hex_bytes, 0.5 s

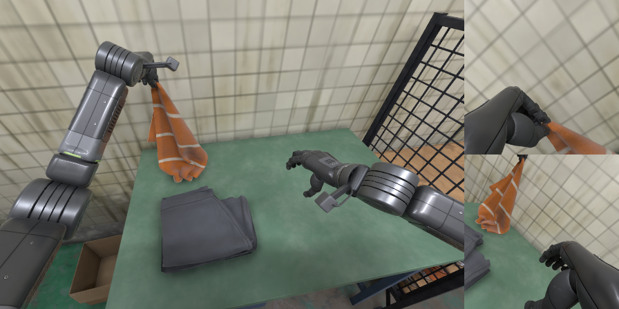R 181 425 357, -14 94 31, -37 -34 86, 70, tips 15 4 124, 21 89 125, 4 89 125, -13 90 122, -27 89 109. L -246 267 621, -8 87 49, 13 50 -86, 0, tips 13 -39 125, 22 -51 126, 3 -48 126, -12 -47 122, -27 -48 109. Base. Head -9 43. Camera 1489, 0 68 73, 100 0 0

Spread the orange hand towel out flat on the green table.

80080080080080080046D8008008008008008008008008008008008008008008008CE66C55191980B80FFFF800800800800800800800800800800800800800800800800800800800800
